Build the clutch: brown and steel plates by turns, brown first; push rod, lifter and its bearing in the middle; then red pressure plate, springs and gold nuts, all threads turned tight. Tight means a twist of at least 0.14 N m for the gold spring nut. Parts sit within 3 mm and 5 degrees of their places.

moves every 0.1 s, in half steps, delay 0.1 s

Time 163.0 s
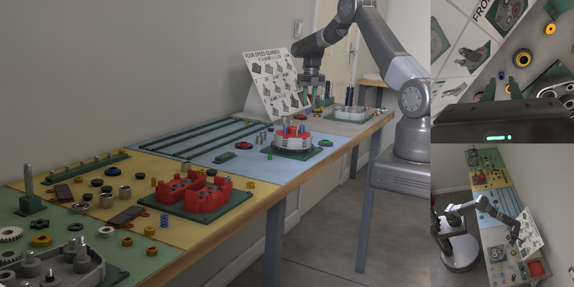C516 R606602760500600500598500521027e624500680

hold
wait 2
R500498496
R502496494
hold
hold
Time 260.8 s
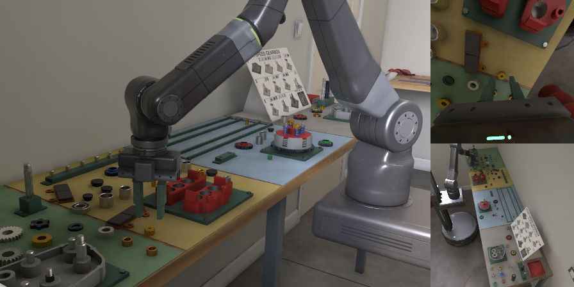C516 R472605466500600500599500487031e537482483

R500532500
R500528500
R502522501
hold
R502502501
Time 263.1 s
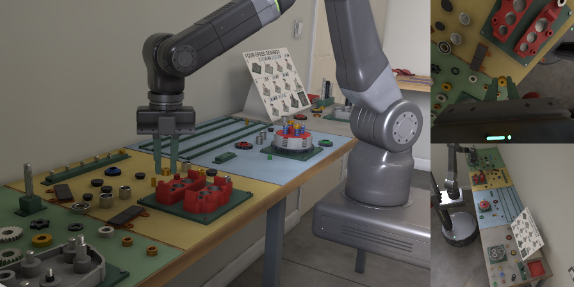C516 R483584484500600499595500531019e554468496

R559500590502434501500
R559498590501434498500
R559498590501436498500
R560500591500436500500
R560498591502434501500
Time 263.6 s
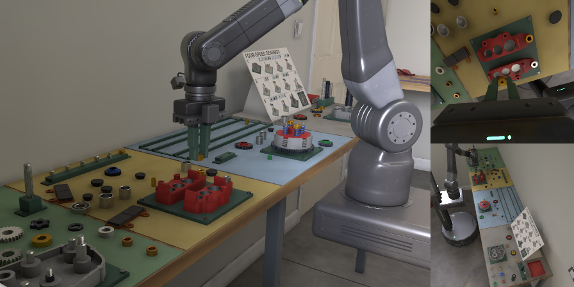C516 R499584509500600499560501580019e565462508

R560498591503434499500
R559498590501436498500
R558500592500436500500
R558500592502436501500
R558498592502434501500
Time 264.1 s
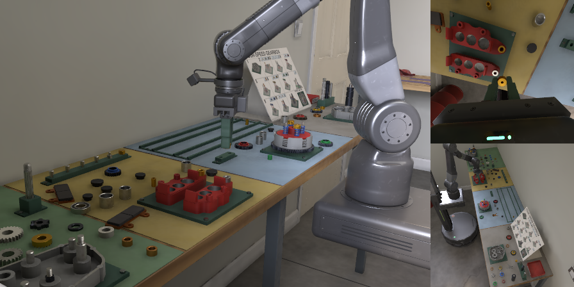C516 R513584532500600499509501600019e575458516

R559498590503434499500
R559498590501436498500
R556498591501436498500
R558500592503434499500
R558500592502434501500
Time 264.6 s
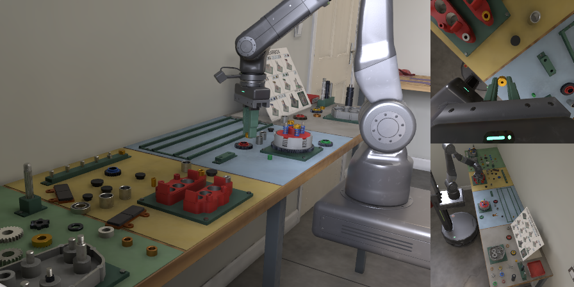C516 R529584557500600499449501586019e582457523

R558498592502434501500
R558498592503436499500
R558500592501436498500
R555500592501434498500
R554500594503434499500
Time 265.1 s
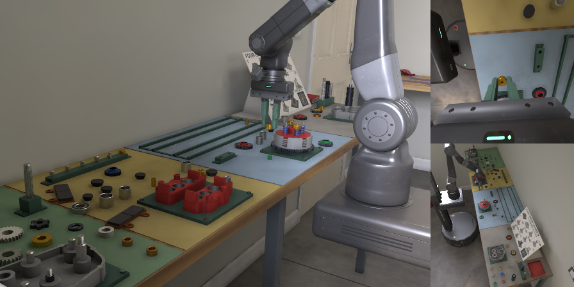C516 R545584581500600499409500541019e582458531

R553500596503436499500
R549502598501436498500
R542504598501436498500
R535506594502440501500
R526504574502452501500
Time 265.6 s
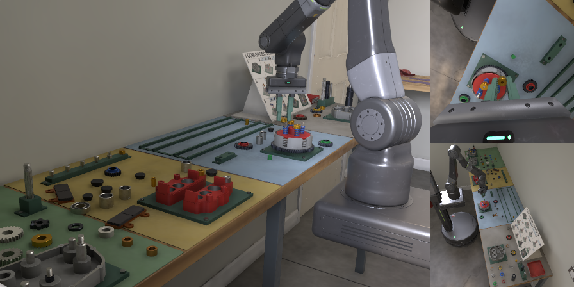C516 R558585610499600499402499479019e580461546

R517502551501468498500
R507500526501484498500
R503500507
hold
hold
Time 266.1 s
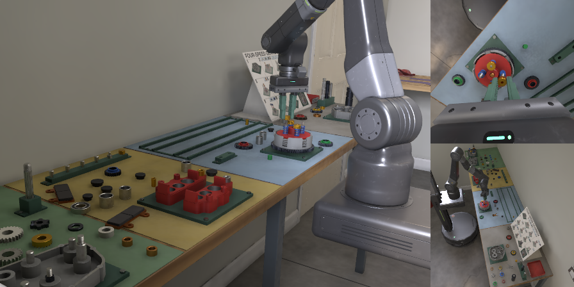C516 R559585615500600500405500468019e579463551

hold
hold
R499500497
R498500496
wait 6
R501508498502500501500
R501516498
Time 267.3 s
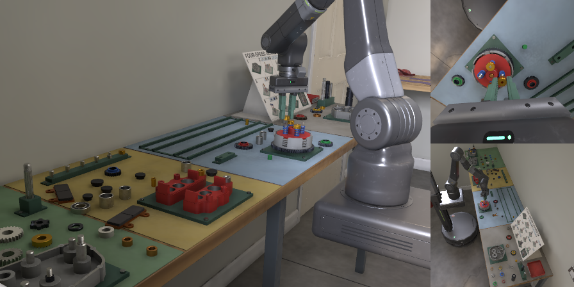C516 R559586614500600500405500468019e579463551

R498520499
R498518499
R501510498
hold
hold
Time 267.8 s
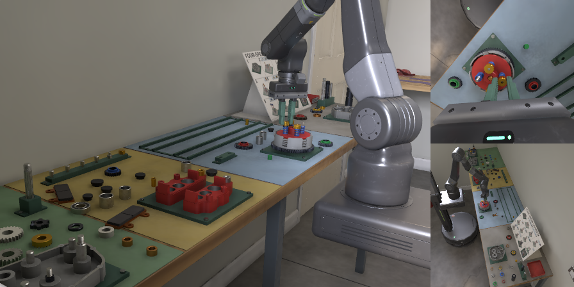C516 R559590614500600500405500468019e578464553

R501500498500548500500
R501500498500598500500
R499500497500616500500
R499500497500618500500
R499500497500620500500
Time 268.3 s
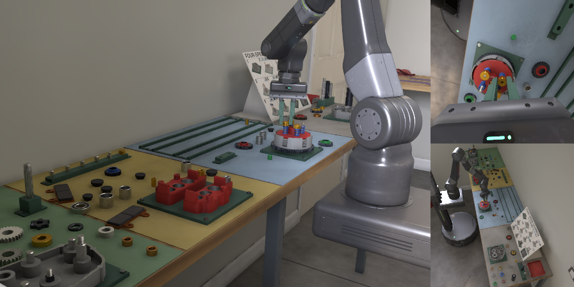C516 R559590614500600500407500536019e578464553

R499500497500618500500
R499500497500618500500
R499500497500618500500
R499500497500618500500
R499500497499618502500
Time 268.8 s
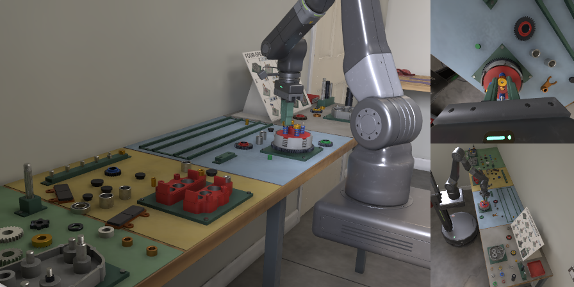C516 R559590614500600500503500600019e577464553

R499500497499618502500
R499500497500618500500
R499500497500618500500
R499500497500620500500
R499500497500620500500
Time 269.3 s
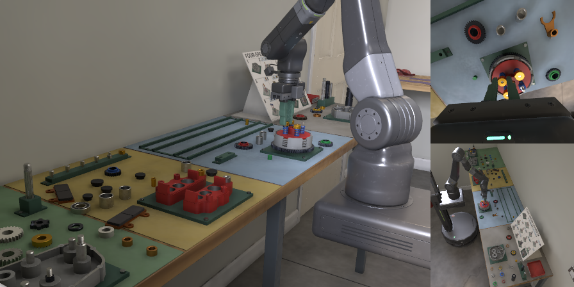C516 R559590614500600500586500551019e577464553

R499500497502618501500
R499500497502618501500
R499500497500618500500
R499500497499618502500
R499500497501618503500
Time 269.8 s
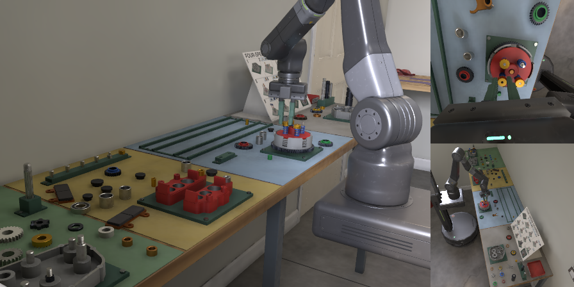C516 R559590614500600500583500444019e577464553

R501500498502618501500
R501500498500618500500
R501500498500618500500
R501500498500618500500
R501500498500618500500
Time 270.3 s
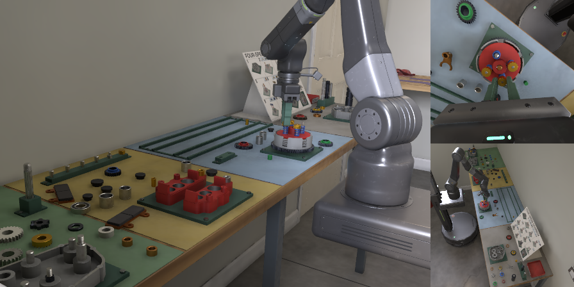C516 R559590614500600500486500401019e577464553

R501500498500610500510
R499500497502570501507
hold
R499498497500504500500
hold
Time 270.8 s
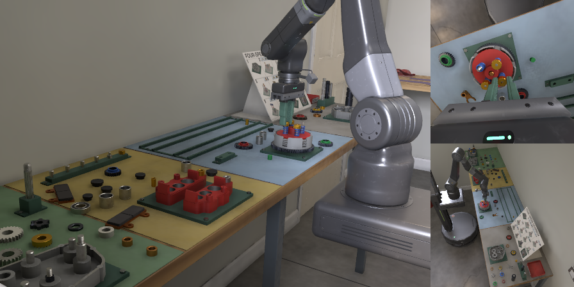C516 R559590614500600500429500429027e577464553

hold
R501500498
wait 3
R501498498500450500500
R501498498500400500500
R500498500500384500500
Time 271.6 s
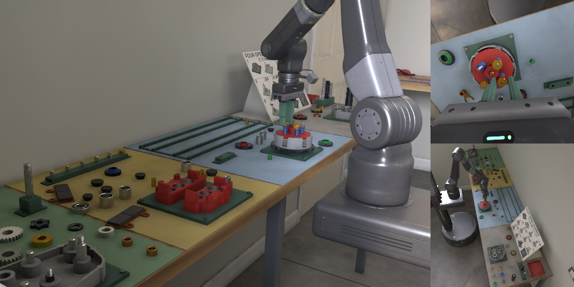C516 R559590614500600500450500413026e577464553

R500498500500382500500
R499500497500382500500
R499500497500382500500
R501498498500382500500
R501498498500382500500
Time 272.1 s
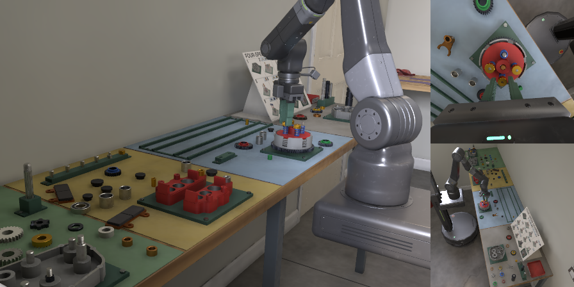C516 R559590614500600500556500417026e577465553

R501498498500382500500
R499498497500380500500
R501498498500380500500
R501500498500382500500
R501500498500382500500
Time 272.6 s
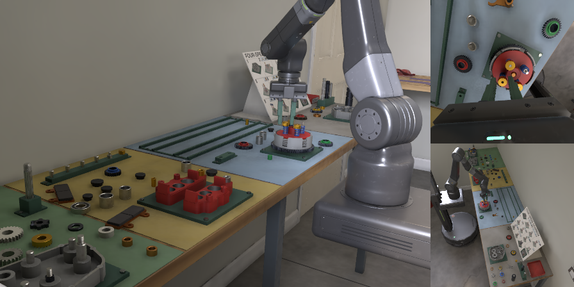C516 R559590614500600500599500514026e577464553

R499498497500382500500
R499498497502382501500
R501498498502382501500
R501498498501382498500
R501498498501382498500
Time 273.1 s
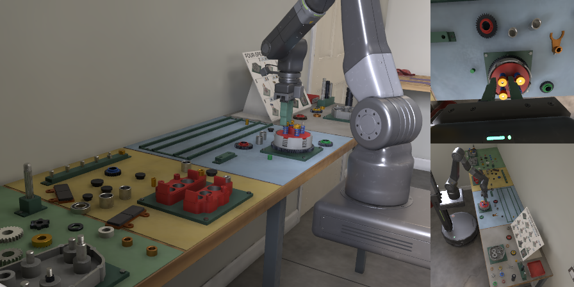C516 R559590614500600500531500595026e578464553

R499500497500382500500
R501500498500382500500
R501500498500382500500
R501498498500382500500
R501498498500382500500
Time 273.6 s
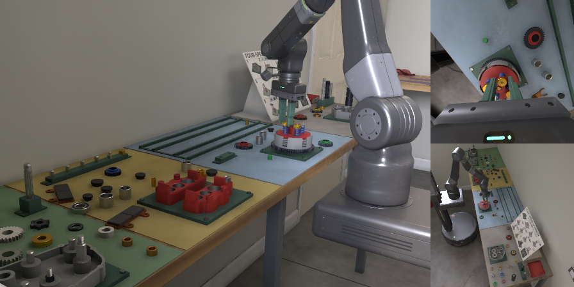C516 R559590614500600500420500561026e578464553

R499498497502382501500
R499498497502382501500
R501498498501390498474
R501500498501432498500
R499500497500476500500
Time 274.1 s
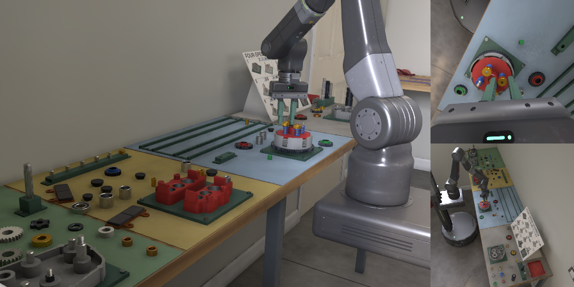C516 R559590614500600500404500472026e578464553

hold
R499498497500508500500
R499498497500550500500
R501498498499594502500
R501498498499616502500
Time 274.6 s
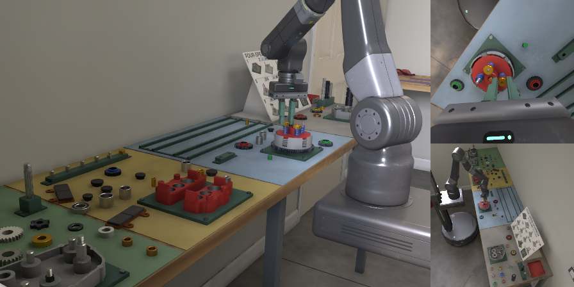C516 R559590614500600500400500493019e578464553

R501498498500618500500
R499498497500618500500
R499498497500618500500
R499498497500618500500
R501498498500618500500
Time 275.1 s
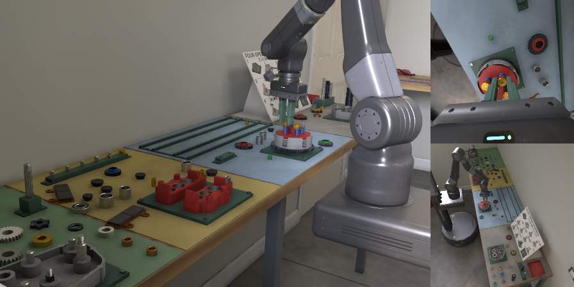C516 R559590614500600500450500586019e578464553

R501498498500618500500
R501498498500618500500
R499498497500618500500
R499498497500620500500
R499498497500620500500
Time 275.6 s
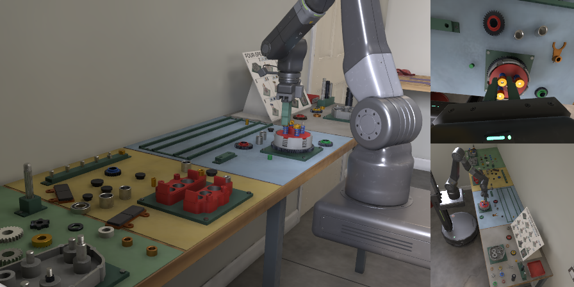C516 R559590614500600500556500583019e578464553

R499498497500618500500
R499498497499618502500
R499498497499618502500
R499498497500618500500
R499498497500618500500
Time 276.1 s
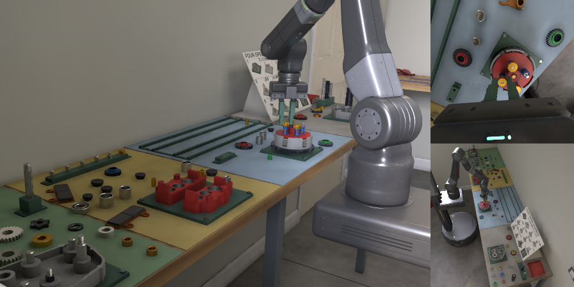C516 R559590614500600500599500486019e577464553

R499498497502618501500
R499498497502618501500
R499498497499618502500
R499498497499618502500
R499498497500620500500
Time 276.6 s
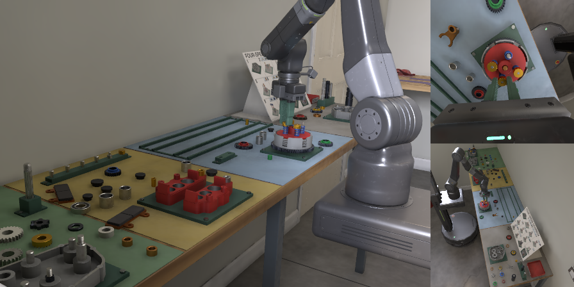C516 R559590614500600500531500405019e577464553

R499498497500620500500
R499498497500618500500
R499498497500610500510
R499498497502568501507
R499498497500524500500
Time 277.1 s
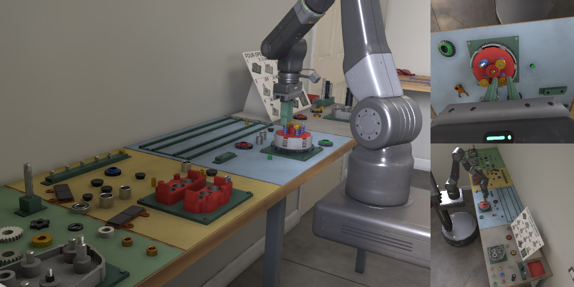C516 R559590614500600500431500428019e578464553

R499498497500504500500
hold
hold
hold
hold
R501500498500450500500
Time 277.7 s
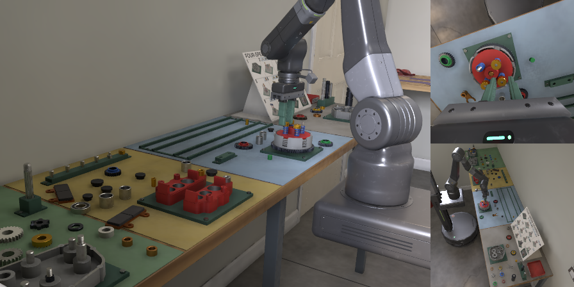C516 R559590614500600500430500429026e578464553

R501500498500400500500
R501498498500384500500
R501498498500382500500
R500498500500382500500
R500500500500382500500
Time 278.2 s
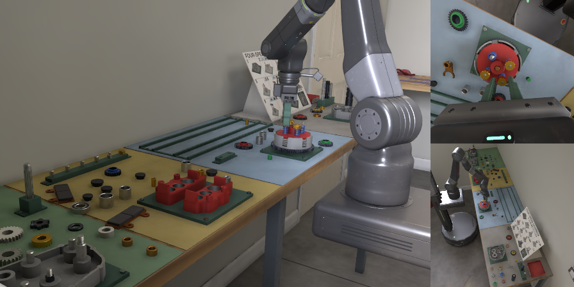C516 R559590614500600500525500403026e577464553

R499500497500382500500
R499498497500382500500
R501498498500382500500
R501498498500382500500
R501500498500382500500
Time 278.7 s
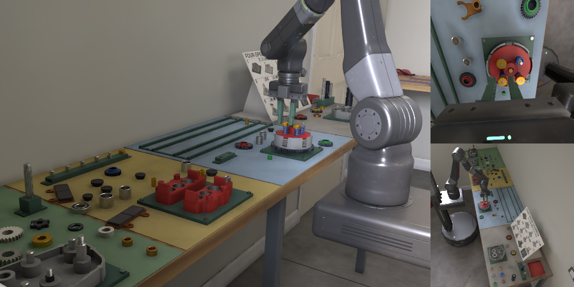C516 R559590614500600500595500470026e577464553

R499500497502382501500
R501498498502382501500
R501498498500380500500
R501500498501380498500
R499500497501382498500
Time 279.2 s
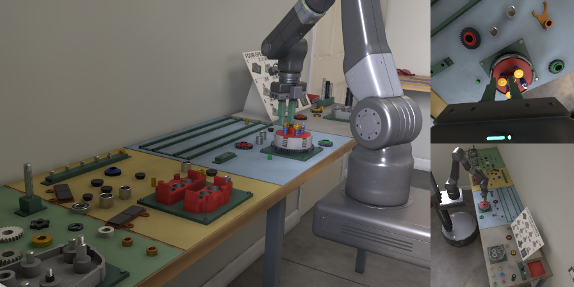C516 R559590614500600500569500573026e578464553

R499498497500382500500
R501498498500382500500
R501498498500382500500
R501498498500382500500
R501500498500382500500
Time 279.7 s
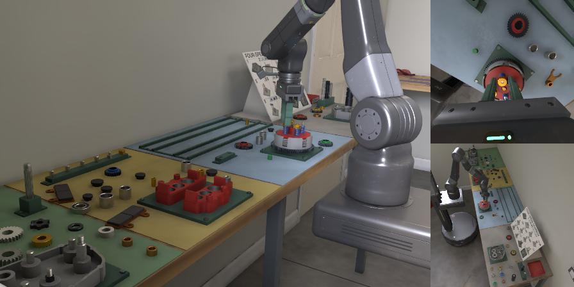C516 R559590614500600500464500593026e578464553

R501500498502382501500
R499498497502382501500
R499498497501382498500
R501498498501382498500
R501500498500390500474
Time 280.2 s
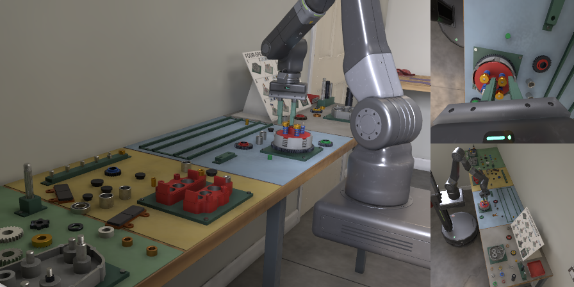C516 R559590614500600500400500509026e577464553

R501500498500432500500
R501498498500476500500
hold
hold
hold
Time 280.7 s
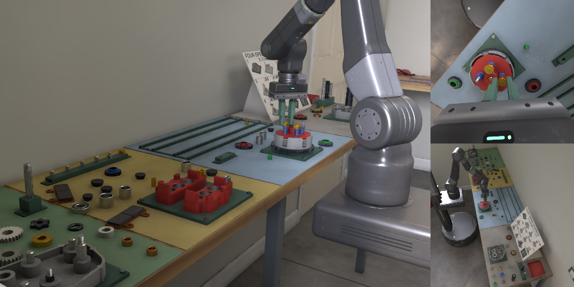C516 R559590614500600500405500468019e577464553

R499498497500508500500
R499498497500550500500
R499498497502594501500
R501498498502614501500
R501498498500618500500
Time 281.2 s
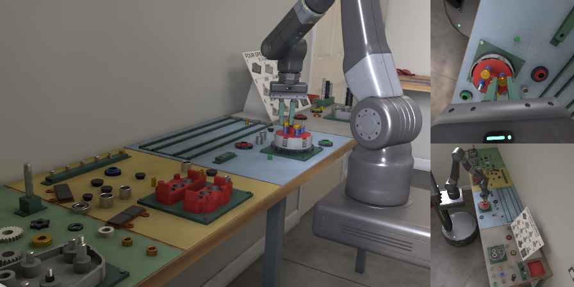C516 R559590614500600501403500526019e577464553

R501498498499618502500
R501498498499618502500
R501498498500618500500
R501498498500618500500
R501498498500618500500
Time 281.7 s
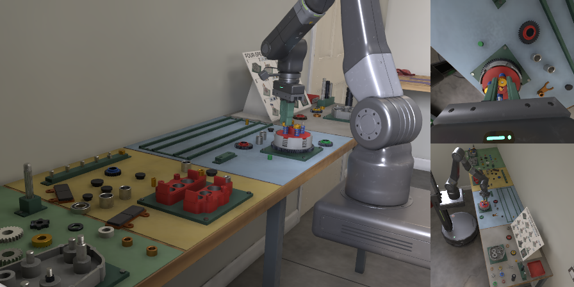C516 R559590614500600500481500598019e577464553

R501498498500618500500
R501498498500618500500
R501498498500620500500
R499498497500620500500
R499498497500618500500
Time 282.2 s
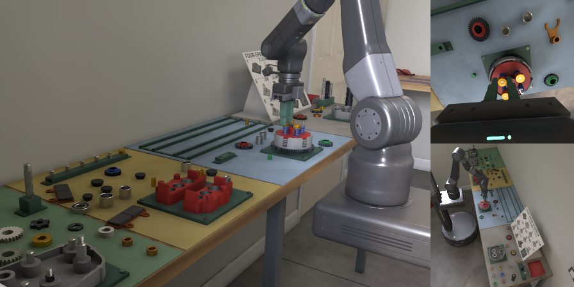C516 R559590614500600500586500550019e577464553

R499498497500618500500
R499498497500618500500
R499498497500618500500
R499498497499618502500
R499498497500618500500
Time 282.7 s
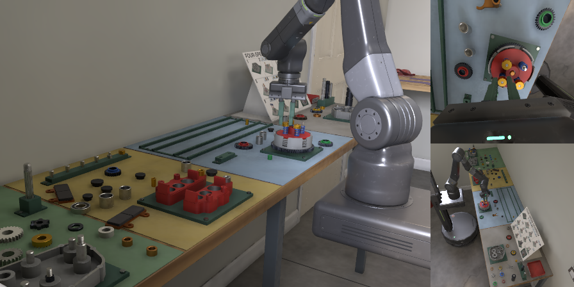C516 R559590614500600500589500454019e577465553

R499498497500618500500
R499498497502618501500
R499498497502618501500
R499498497502618501500
R499498497502620501500
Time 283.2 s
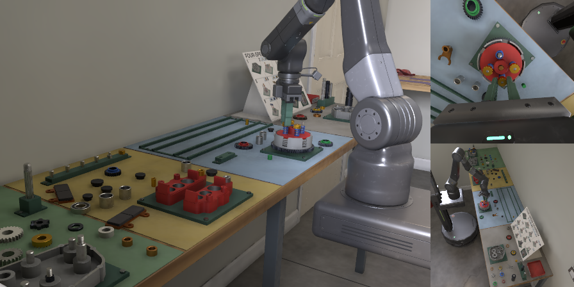C516 R559590614500600500498500400019e577465553

R499498497502620501500
R499498497502610501510
R499498497500568500507
R499498497500524500500
hold
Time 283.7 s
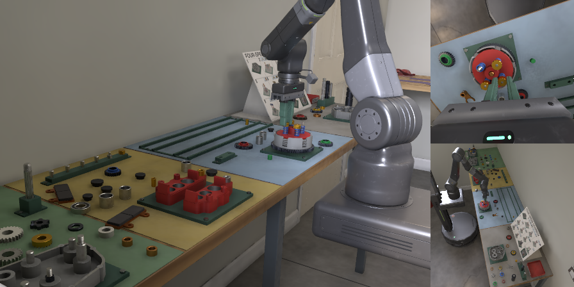C516 R559590614500600500430500429024e577465553

hold
hold
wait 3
R500500500500452500500
R500500500500406500500
R501498498500390500500
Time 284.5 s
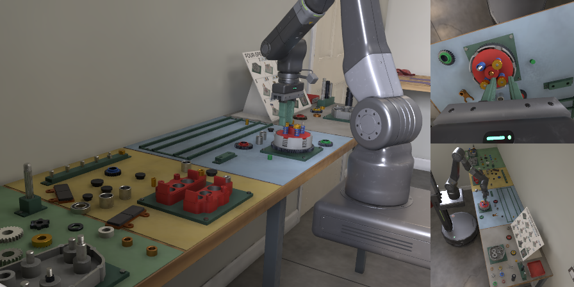C516 R559591614500600500449500414026e577465553

R502498497500388500500
R501498498500386500500
R499498497500386500500
R499500497500388500500
R501500498500388500500
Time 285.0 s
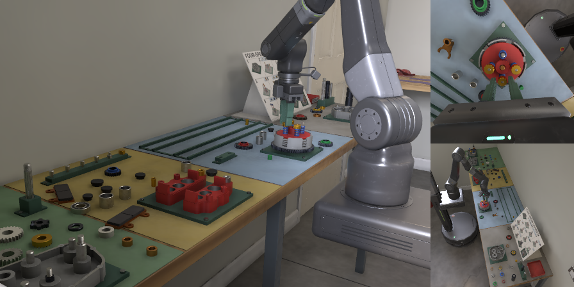C516 R559590614500600500551500414026e577464553

R501498498500388500500
R501498498500386500500
R501498498500386500500
R501500498500388500500
R499500497500388500500
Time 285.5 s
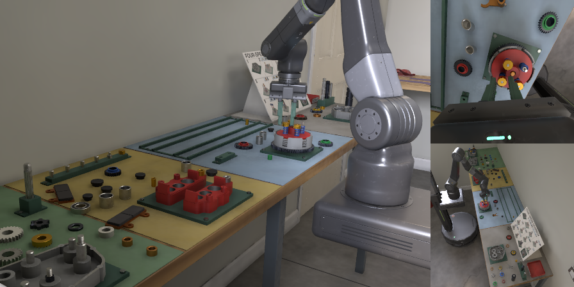C516 R559590614500600500600500503026e577464553

R499498497500388500500
R501498498500388500500
R501498498500386500500
R500500500501386498500
R498500499503388499500
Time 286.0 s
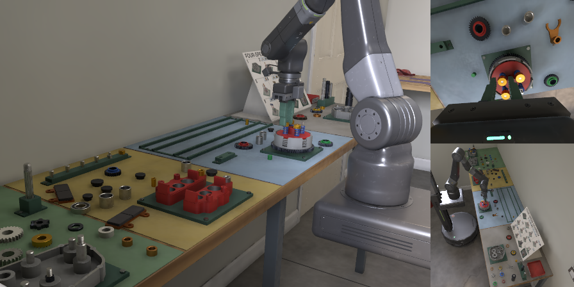C516 R559590614500600500546500589026e577465553

R499500497500388500500
R502498497500388500500
R501498498500388500500
R501498498500386500500
R501498498500386500500
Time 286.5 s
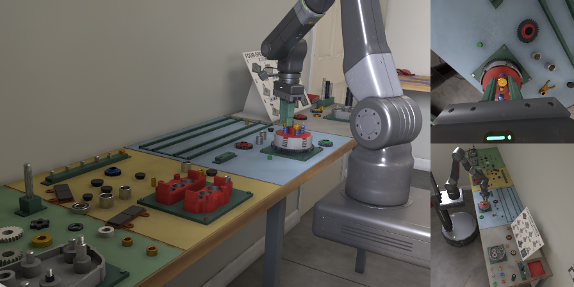C516 R559590614500600500435500576026e577465553

R501498498500396500474
R499500497502436501500
R499500497502476501500
R501498498500496500500
R501498498500508500500
